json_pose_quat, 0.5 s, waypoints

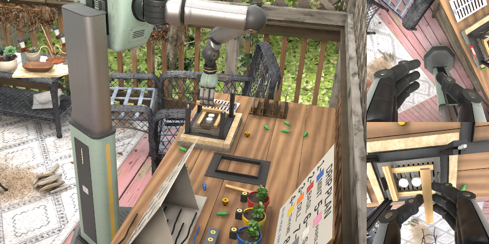R 347 -251 185, 0 0 -100, -86 -50 0, 12, tips 0 -15 145, 23 14 146, 0 14 146, -23 14 146. L 401 179 421, 0 0 -100, -13 -99 0, 28, tips 0 24 145, 23 -22 147, 0 -22 147, -23 -22 147. Base. Camera -1057 -1582 1113, 60 64 -47, 73 -68 2
{"right": {"position": [0.347, -0.251, 0.185], "rotation": [0.001, 0.867, -0.499, 0.001], "gripper": 0.012, "thumb": [0.000, -0.015, 0.145], "index": [0.023, 0.014, 0.146], "middle": [0.000, 0.014, 0.146], "ring": [-0.023, 0.014, 0.146]}, "left": {"position": [0.401, 0.179, 0.421], "rotation": [0.000, -0.998, 0.066, 0.001], "gripper": 0.028, "thumb": [0.000, 0.024, 0.145], "index": [0.023, -0.022, 0.147], "middle": [0.000, -0.022, 0.147], "ring": [-0.023, -0.022, 0.147]}, "base": [0.000, 0.000, 0.000]}

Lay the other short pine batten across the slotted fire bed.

{"right": {"position": [0.346, -0.251, 0.131], "rotation": [0.001, 0.869, -0.494, 0.002], "gripper": 0.000, "thumb": [0.000, -0.006, 0.142], "index": [0.023, 0.008, 0.144], "middle": [0.000, 0.011, 0.145], "ring": [-0.023, 0.009, 0.144]}, "left": {"position": [0.401, 0.178, 0.421]}}
